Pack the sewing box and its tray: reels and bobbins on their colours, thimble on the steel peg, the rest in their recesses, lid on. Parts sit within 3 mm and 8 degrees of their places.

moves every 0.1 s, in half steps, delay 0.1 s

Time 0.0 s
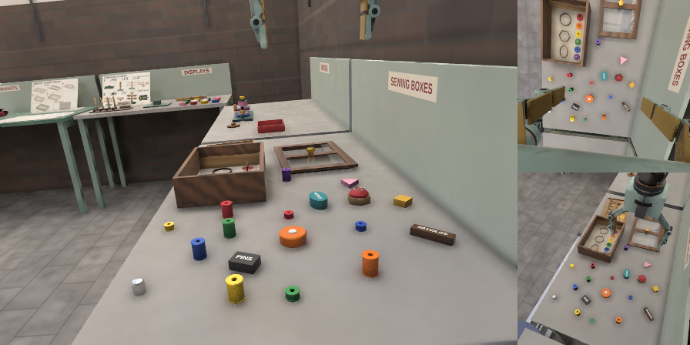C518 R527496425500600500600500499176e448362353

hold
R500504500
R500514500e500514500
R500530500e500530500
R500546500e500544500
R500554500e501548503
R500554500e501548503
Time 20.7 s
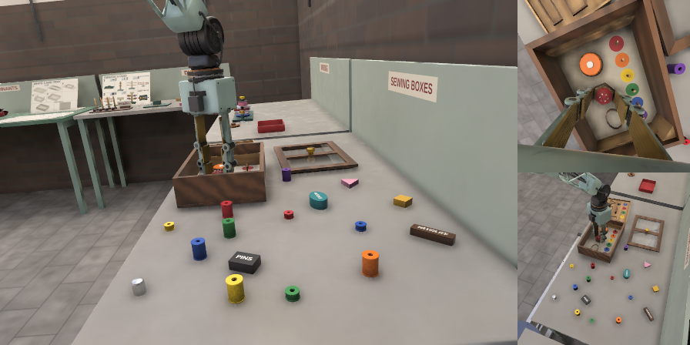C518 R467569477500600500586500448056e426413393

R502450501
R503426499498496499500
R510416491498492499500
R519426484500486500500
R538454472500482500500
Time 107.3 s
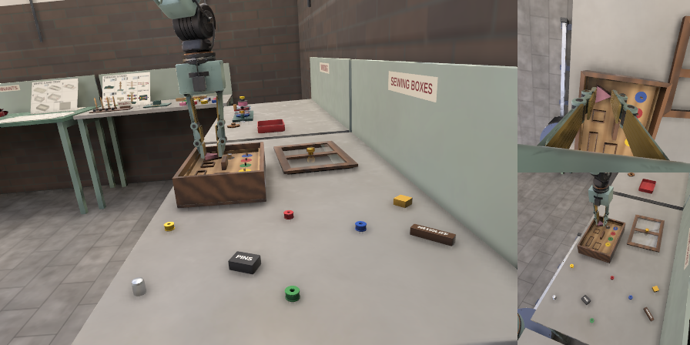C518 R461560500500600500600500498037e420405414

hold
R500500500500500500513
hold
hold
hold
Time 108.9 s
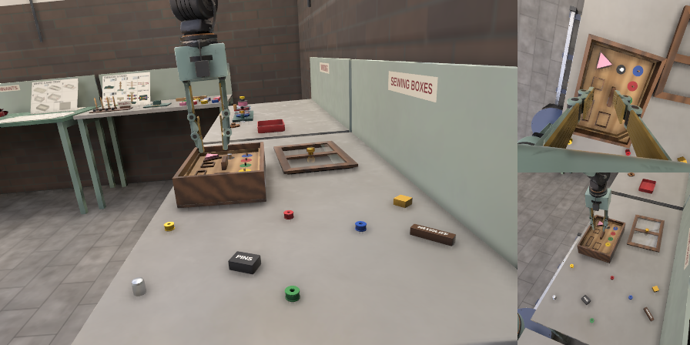C518 R466550476500600502599500516050e420391398

R525502383496468500500
R523502382496468500500
R523502382496466500500
R523502382496466499500
R525502383496466499500
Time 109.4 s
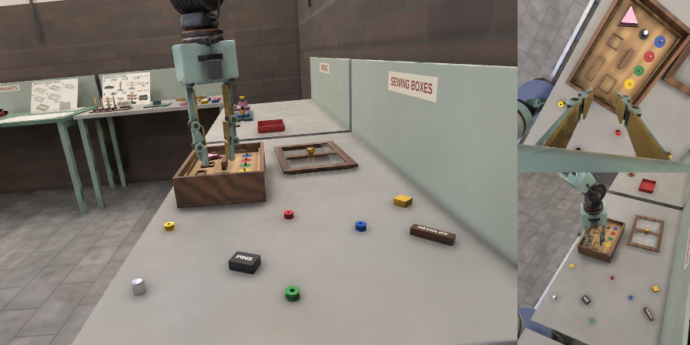C518 R472550446500600502590499544050e423382380

R523502382496468500500
R522502384496468500500
R524504385494466500500
R523502382494466498500
R525504383496468499500
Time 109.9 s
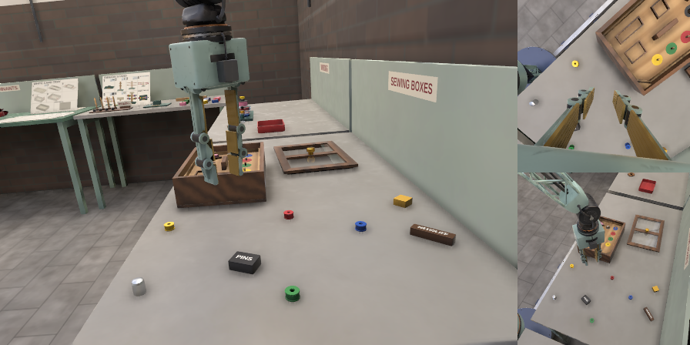C518 R479551417500600502573499569050e425375364

R523506382496468499500
R524512385496466500500
R523520387494468500500
R522532389494470498500
R519548409494478498500
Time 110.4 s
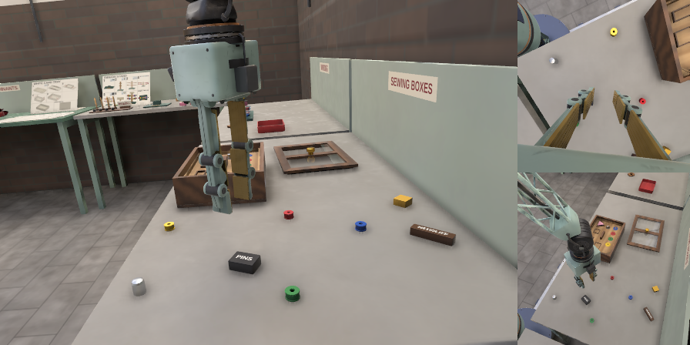C518 R485554388500600502550498587050e429372350

R515560431496486499500
R510558461
R503544480494496498500
R501526496
R502514501496500499500
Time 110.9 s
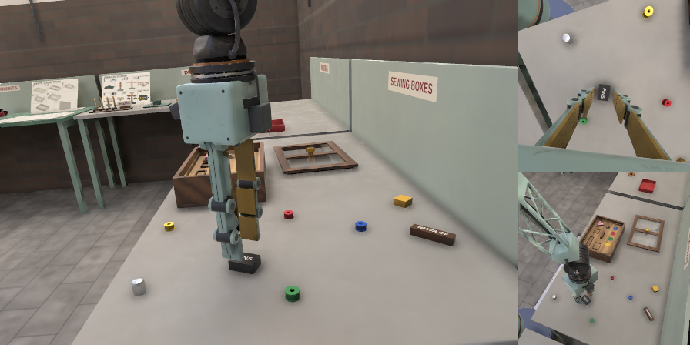C518 R488566375500600501541499591050e440376347

hold
R500502500
hold
hold
R502508501
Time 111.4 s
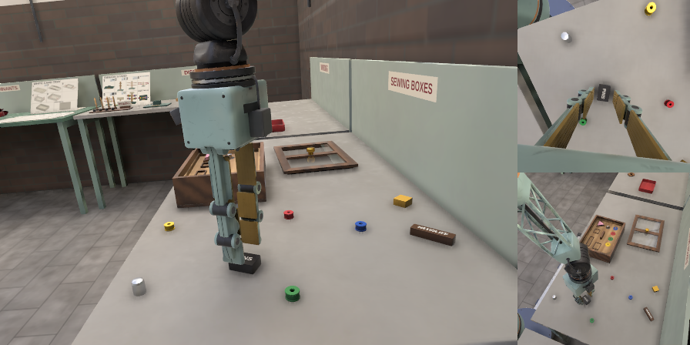C518 R488567375500600500542500591050e442377349

R502514501
R502522501
R500522500
R500520500
R501512498
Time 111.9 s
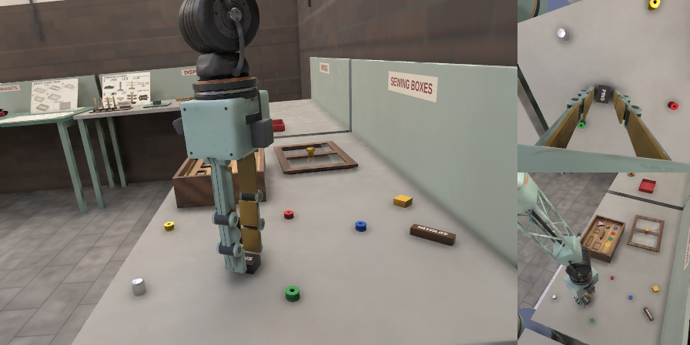C518 R488572375500600500542500591050e445379351

hold
R500500500
hold
hold
R500500500500500500472
hold
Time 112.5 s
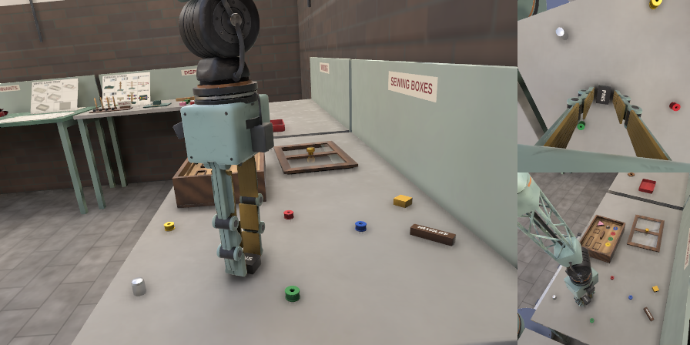C518 R488572375500600500542500591050e446380351

hold
hold
hold
hold
hold
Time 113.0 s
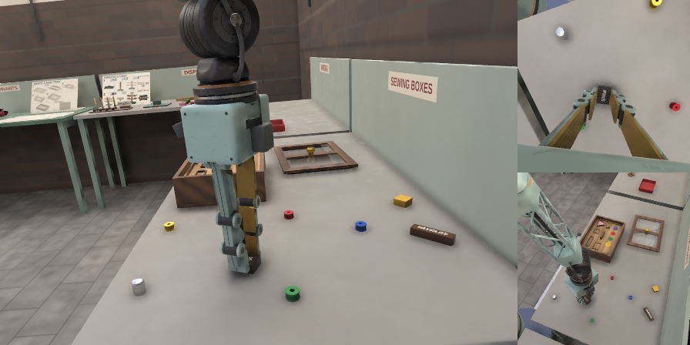C518 R488572375500600500542500591031e446380351

R500496500
R500490500
R499476504
R498464512500504500500
R493450536500512500500
R489442562500522500500
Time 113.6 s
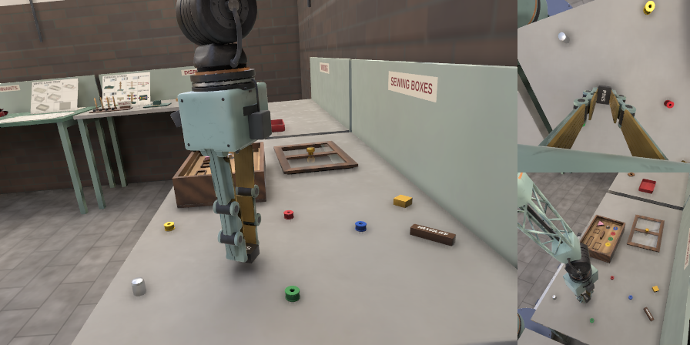C518 R488567376501600500544500590031e442378350

R485448580499530502500
R486460584501536503500
R484470588503538503500
R483474592504540501500
R482478594504540501500
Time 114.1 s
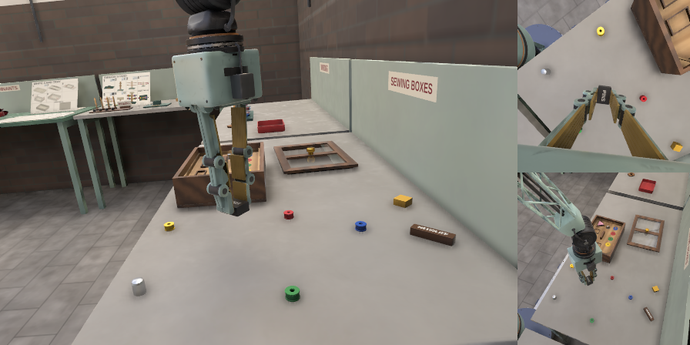C518 R484555397500600499568501574031e431374355

R480480593502540501500
R483480592504538501500
R483480592504538501500
R485480592504540501500
R482482594504540501500
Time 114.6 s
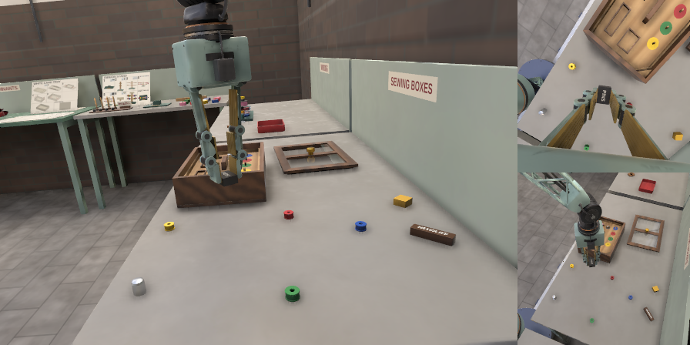C518 R478549423500600499590500543031e425376367

R482486594502540501500
R482490594504540501500
R483500596504540500500
R485510592504536500500
R485530580503528499500
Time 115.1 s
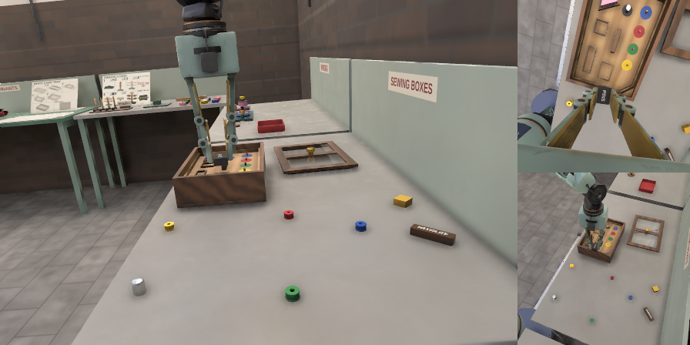C518 R474547444500600499599500512031e423379376

R490546560502520501500
R494548534504512501500
R499538515
R499522502
R500512500503500499500
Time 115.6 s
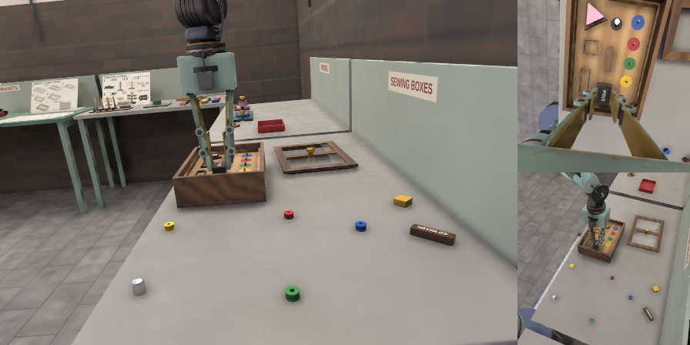C518 R472557455500600500600500499031e426387388

hold
R500502500
hold
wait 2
R500504500
R500506500
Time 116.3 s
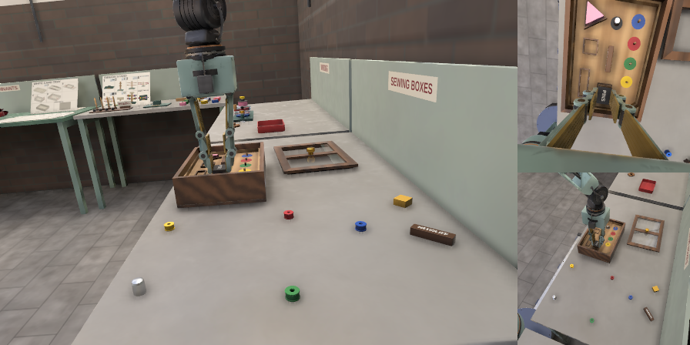C518 R472557455500600500600500498031e425387388

R500508500
R498508499
R498510499
R500510500
hold
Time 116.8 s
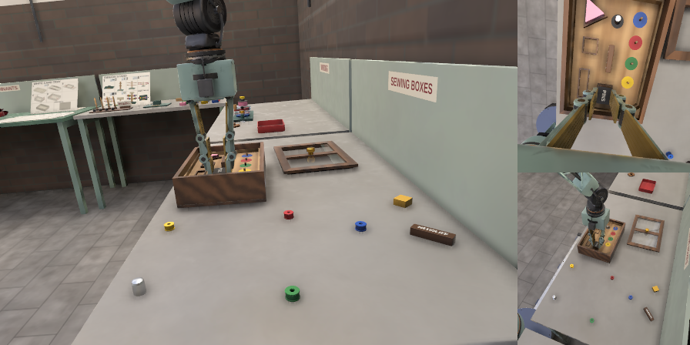C518 R471560455500600500600500499031e426388389

hold
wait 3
R500502500500500500515
hold
hold
hold
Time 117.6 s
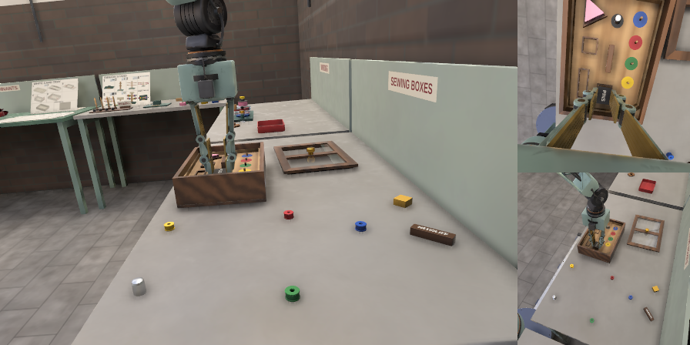C518 R472560455500600500600500499034e426388390

hold
hold
R500496500
R500494500
R500484500
R500470500500502500500
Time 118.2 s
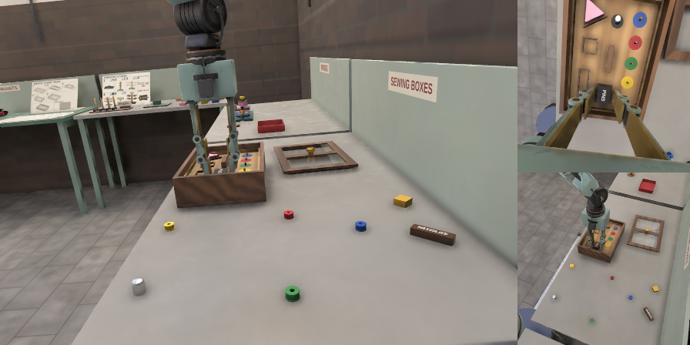C518 R472559455500600500600500499046e426388389

R508448496500504500500
R524430492500508500500
R549428482502514501500
R576444473503520499500
R596468466503526499500
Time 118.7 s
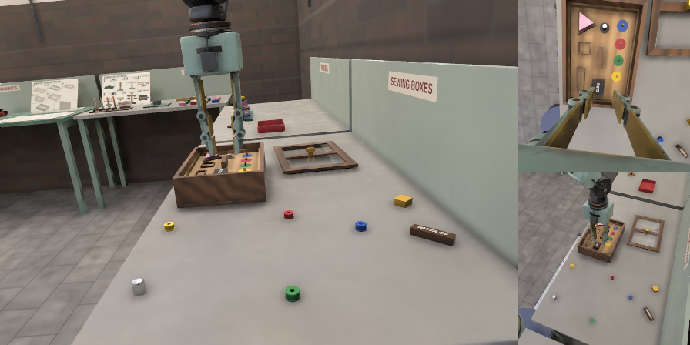C518 R478545453500600501600500491046e424383382

R606492463501528498500
R608510462501530498500
R608520462501530498500
R606524463501528496500
R606528463502528494500
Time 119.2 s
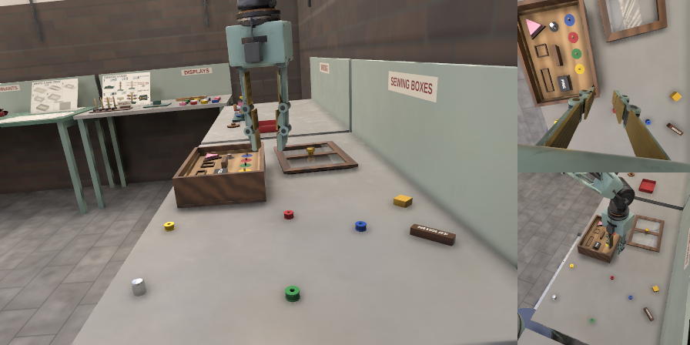C518 R505544444500600503594501466046e437386376

R606528463502530494500
R606528463502530494500
R606528463502528494500
R606528461502528494500
R608528462502530494500
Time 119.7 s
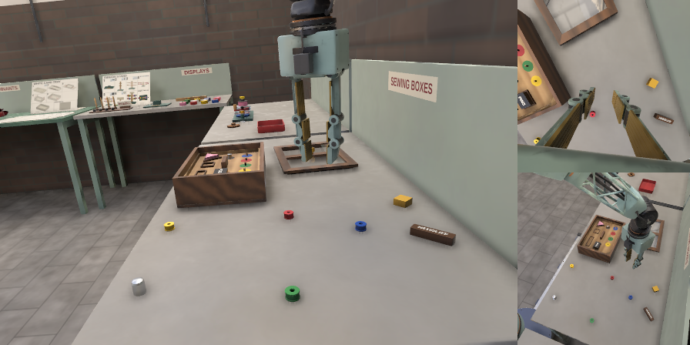C518 R532551435503600505583500444046e453394374

R606530463502530494500
R603532464502528494500
R603534464502528494500
R596538466502524494500
R584540470502516494500
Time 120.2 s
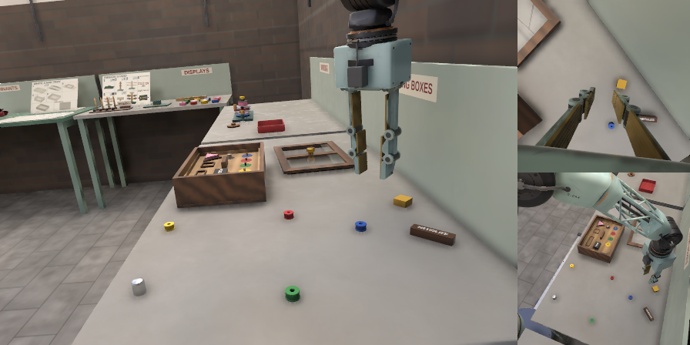C518 R558558426505600505566501425046e470405371

R562540478502508494500
R537536488500504496500
R517526496500502496500
R506518500
hold
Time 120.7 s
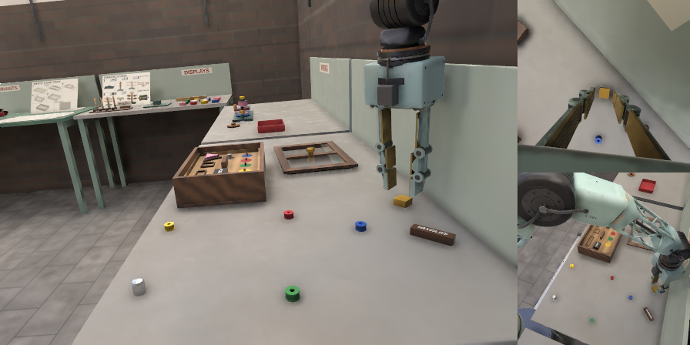C518 R570567422506600506562501421046e480415370

R500502500
hold
hold
hold
R500508500
R500514500
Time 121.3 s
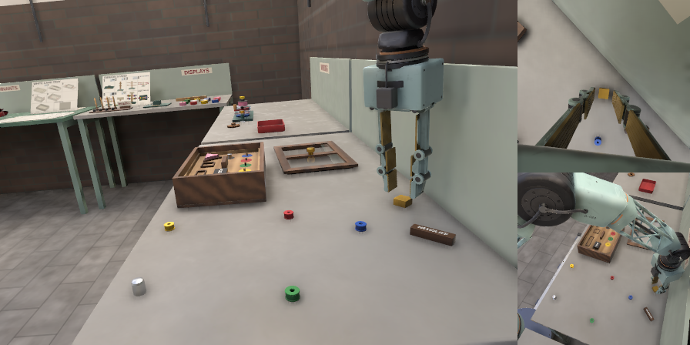C518 R570568422507600506562500421046e480415370

R500522500
R500522500
R500518500
R500510500
hold
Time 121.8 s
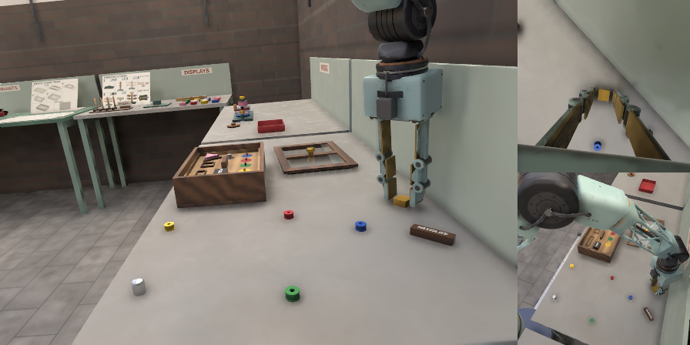C518 R570572422507600506562500421046e482417371

R501502498
hold
hold
R500500500500500500472
hold
hold
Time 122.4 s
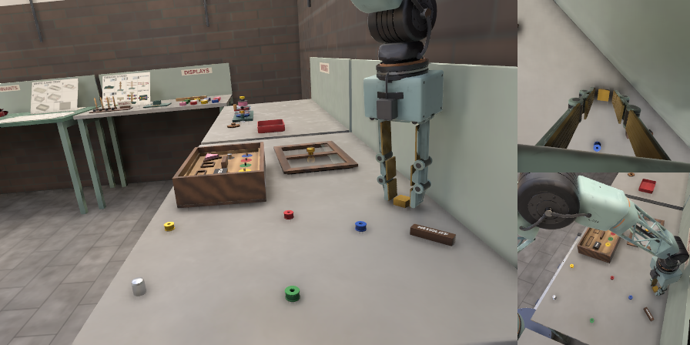C518 R570572422507600506562500421046e482417371

hold
hold
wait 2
R500496500
R499488502
R494474504
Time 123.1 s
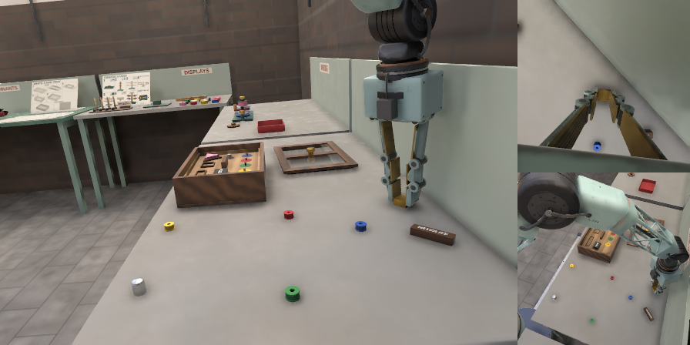C518 R570572422507600506562500421027e482417371

R486460508
R460448521500504500500
R435444537499508502500
R413452551497512501500
R404464556497516501500
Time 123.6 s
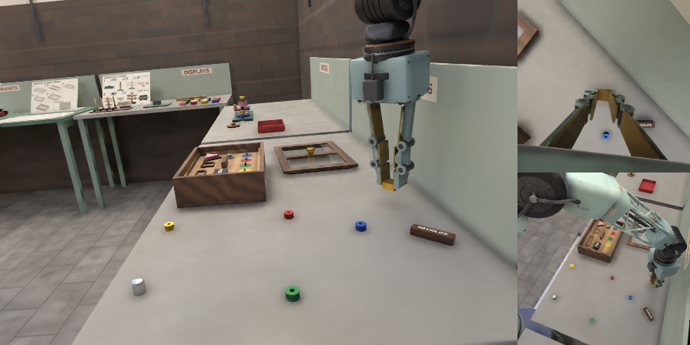C518 R561560427508599506559500419027e470406372

R399472558499518502500
R398476560501518503500
R398480560500520504500
R398484560500520504500
R397484558500520504500
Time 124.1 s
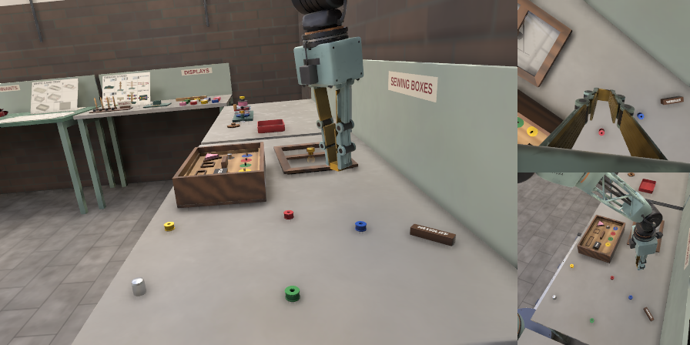C518 R537554440510599504546499411027e456398378

R399482558501518503500
R397482559501520503500
R397482559500520504500
R399484558500520504500
R399482558500518504500
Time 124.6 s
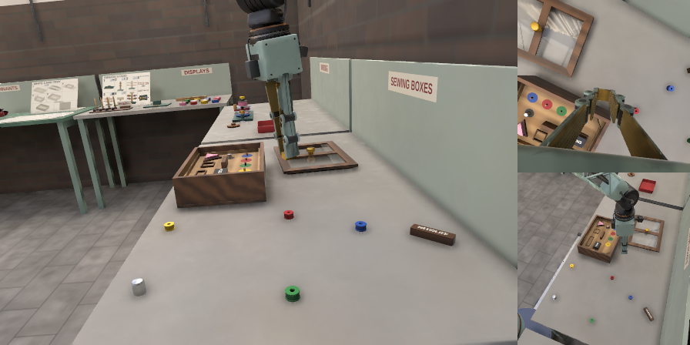C518 R511550455510599503529500404027e440392385

R399484558501518503500
R398484560501520503500
R398484560501520503500
R398488560501518503500
R398500560500518504500
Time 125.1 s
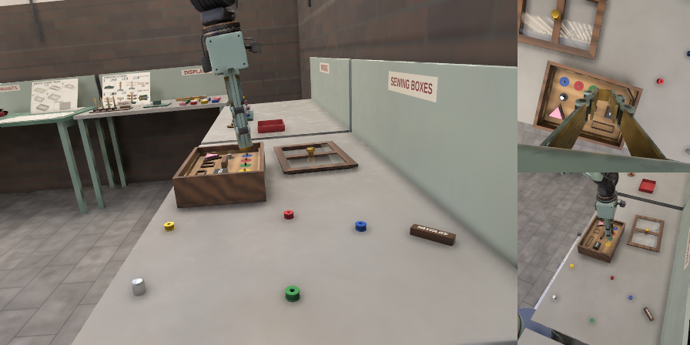C518 R484546470510599501512500401027e425389391

R402514557500516504500
R418536548501512503500
R437548538501508503500
R464550523
R486540510
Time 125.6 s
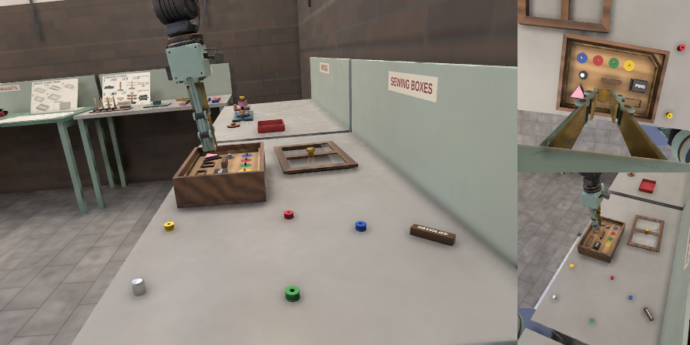C518 R460552483510600499499499400027e414392403

R497526501
R502514501
R501506498
hold
hold
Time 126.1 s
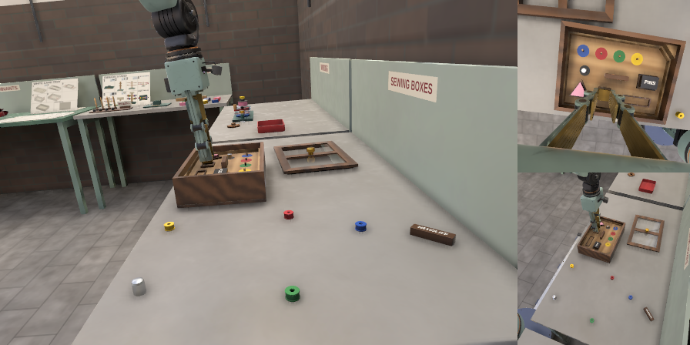C518 R459557483509600500499500400027e415394404

hold
hold
R500504500
R500506500
R500510500
R500508500
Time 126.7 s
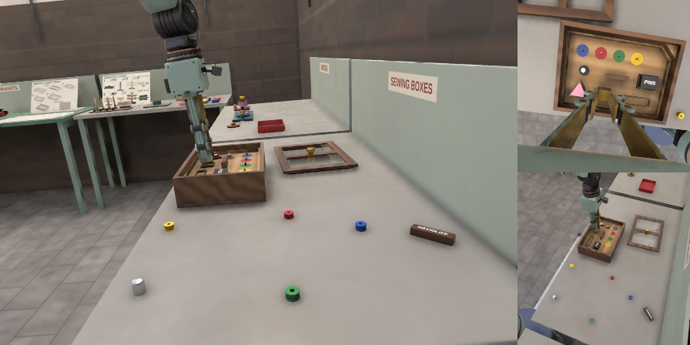C518 R459558483509600500499500400027e415394404

R500510500
R500508500
hold
hold
hold
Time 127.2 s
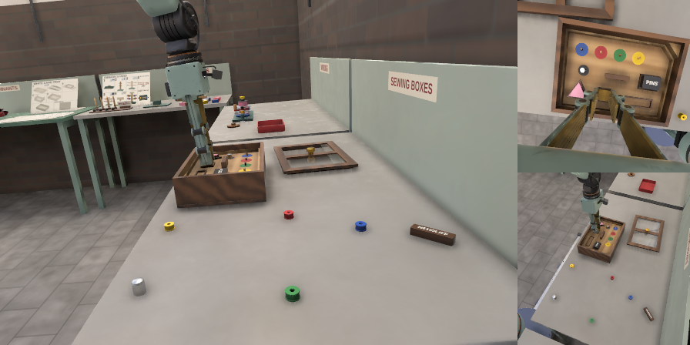C518 R459560483509600500499500400027e416395405

hold
R500500500500500500510
R500500500500500500509
hold
hold
R500498500
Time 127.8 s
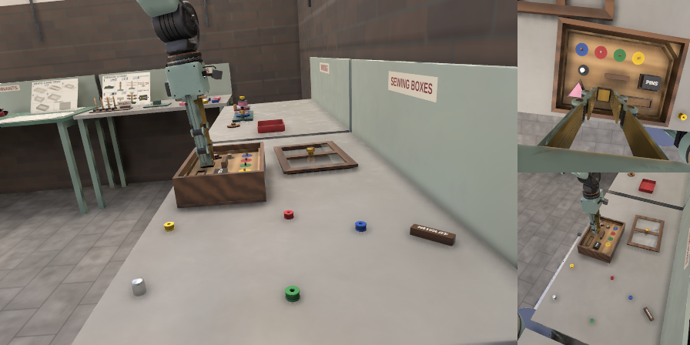C518 R459560483509600500499500400036e416395405

R500494500
R501482498
R501468496
R514454486500502500500
R533444470500506500500
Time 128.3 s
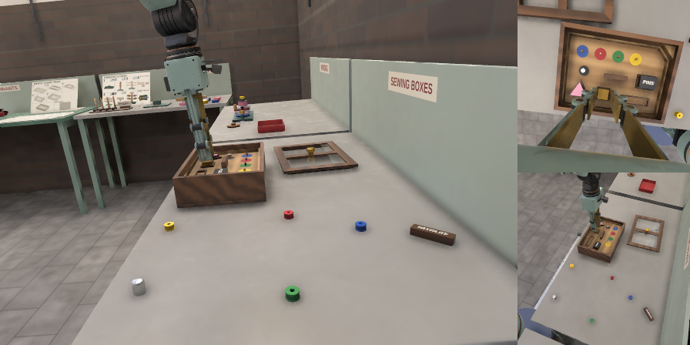C518 R460555483509600500499500400036e415393403

R555448450500508500500
R571464435500512500500
R581484426498516499500
R584498423498518499500
R584506423498520499500
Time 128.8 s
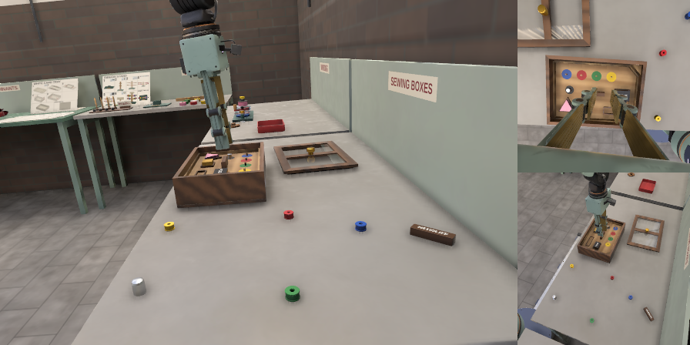C518 R476546468509600500489501401036e420387392

R584512423498520499500
R584514423498518499500
R584514423497518497500
R584514423497520497500
R582514424497520497500
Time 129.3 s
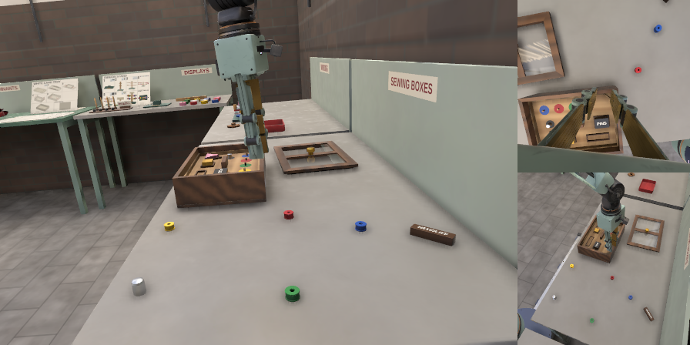C518 R498549449508600498472501404036e432387383

R584514423499520497500
R584514425499518497500
R584514423499518497500
R584516423497518497500
R583514422497520497500
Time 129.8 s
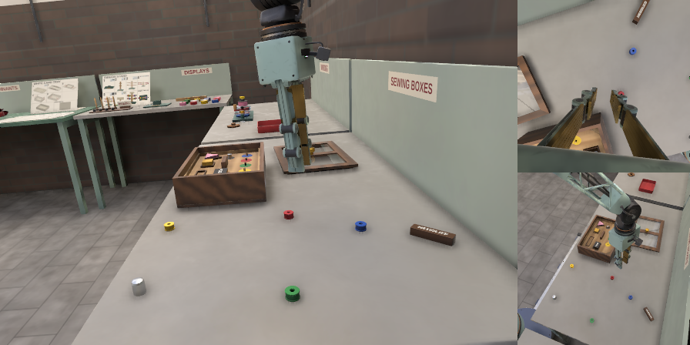C518 R520553429507600497456501410036e445390375

R584514425497520497500
R584514425499518497500
R584514425499518497500
R584514425497518497500
R584514425497520497500
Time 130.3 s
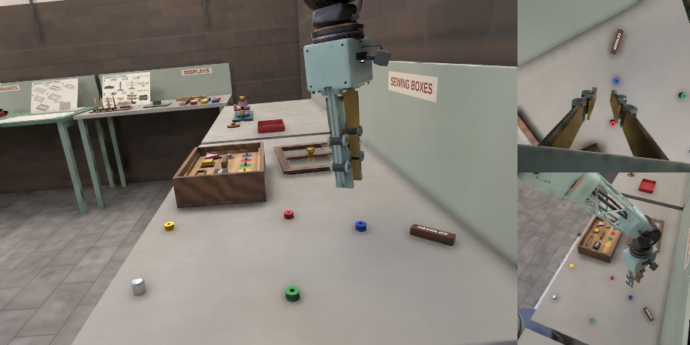C518 R544556408506600496441500420036e462395365

R584518425499518497500
R583520422499516497500
R578526429497512497500
R568530438497508497500
R551530455499504497500
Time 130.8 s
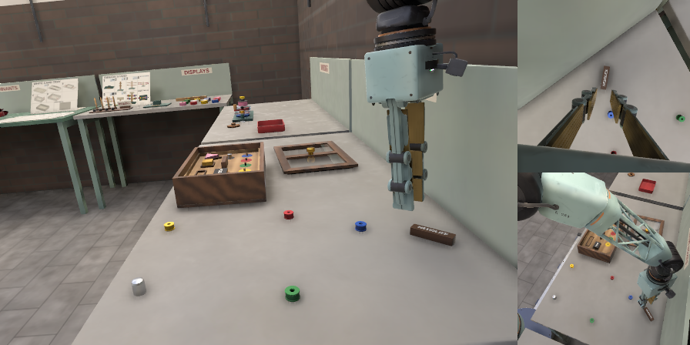C518 R562561391505600494431499427036e473402358

R534530472
R514526486
R503516497
R500508500
R499502502499500497500
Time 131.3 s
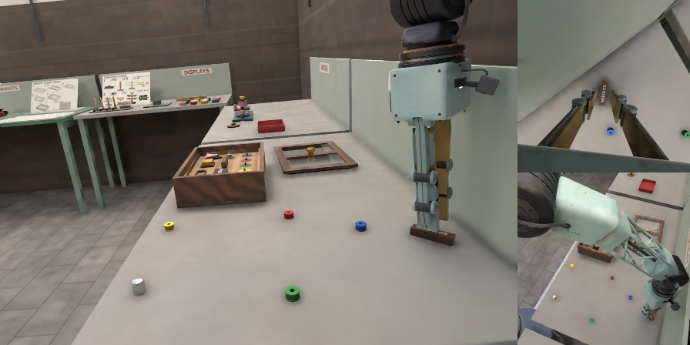C518 R569567386505600494430500428036e481407355

hold
hold
hold
R500508500
R500514500
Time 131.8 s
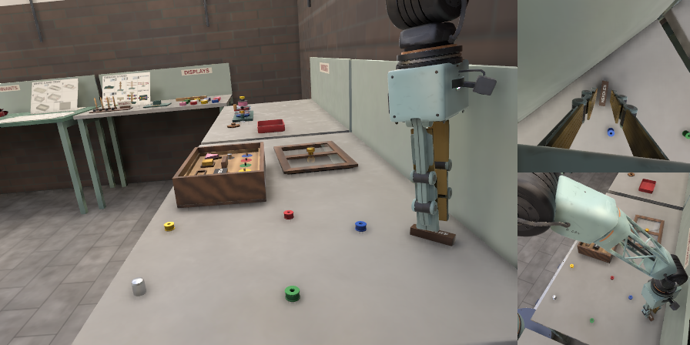C518 R569567386506600494430500428036e480407355

R500522500500502500500
R500522500
R500518500
R500510500
hold
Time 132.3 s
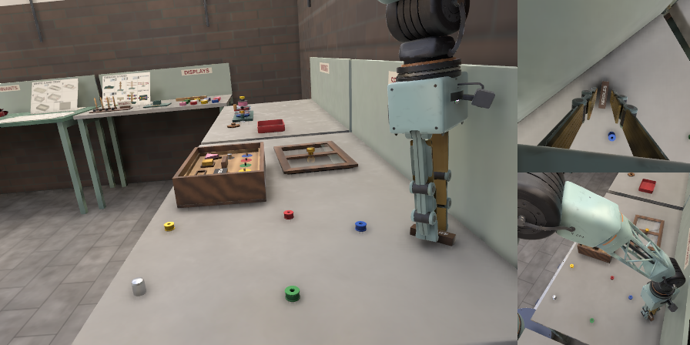C518 R569572386506600494430500429036e482410356

hold
R500500500500500500473
hold
hold
hold
hold
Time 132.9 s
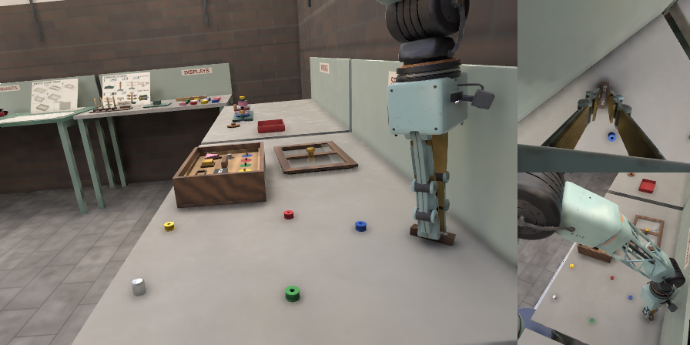C518 R569572386506600494430500429017e482410356

hold
R500498500
R500494500
R497482501
R494468504
R479456516500502500500
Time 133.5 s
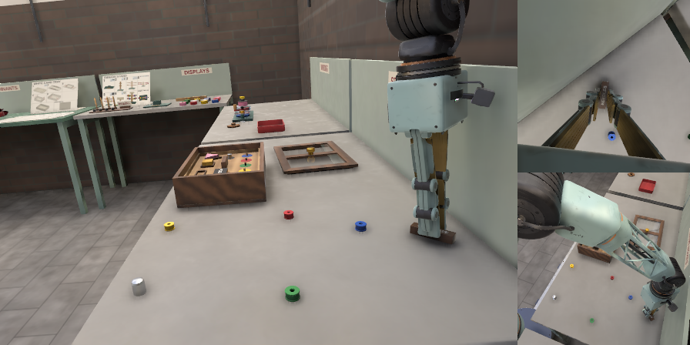C518 R568571386506600494430500429017e481409356

R456448533500506500500
R431448547498510499500
R414458558497514501500
R410470564499518504500
R407478566500520504500
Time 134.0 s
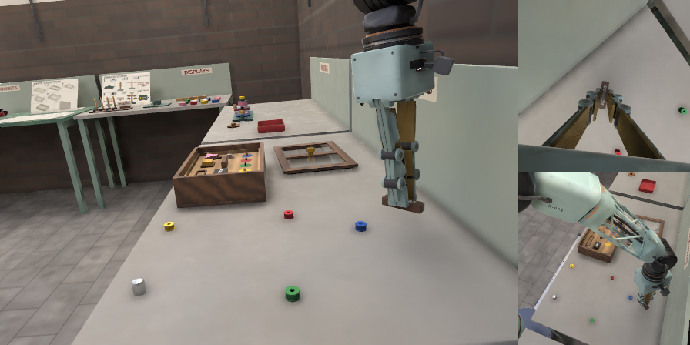C518 R555559395508599493425501434017e469399359

R405482565500522504500
R405482565501522503500
R405484565500522504500
R405484565500522504500
R406486567500522504500
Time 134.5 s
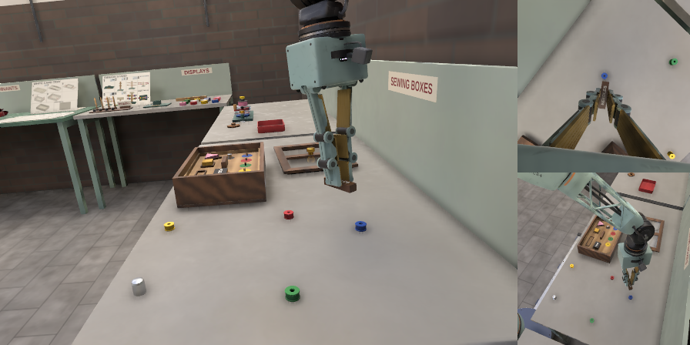C518 R529553412506599492413501451017e451390369

R405486567500522504500
R405484565503522503500
R405484565503522503500
R405484565503522503500
R406484567500522504500
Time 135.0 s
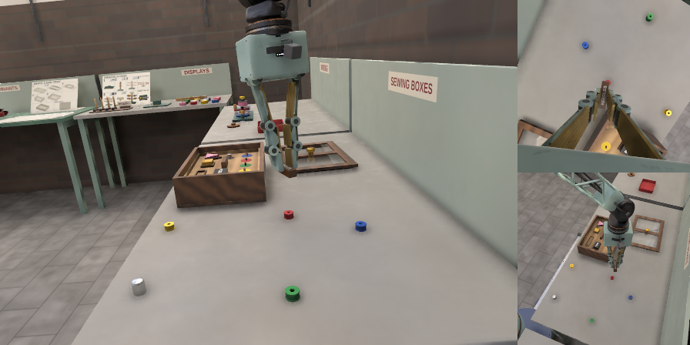C518 R507550427505600491406502467017e440386374

R405486567500522504500
R405486567500522504500
R405488567501522503500
R405490567503522503500
R405498567503520503500
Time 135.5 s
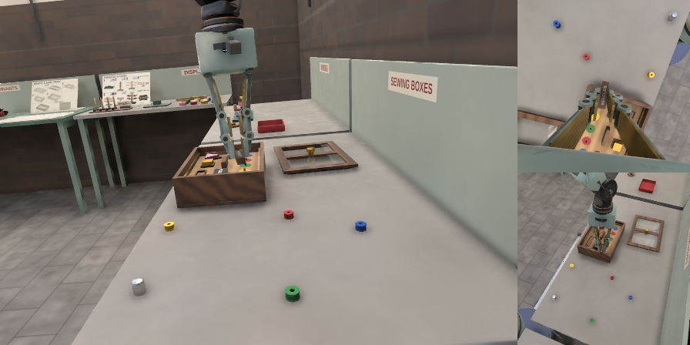C518 R482546444503599490401502485017e426383381

R406508567502518505500
R416528560500516504500
R433546548500512504500
R456552531503506503500
R479546516
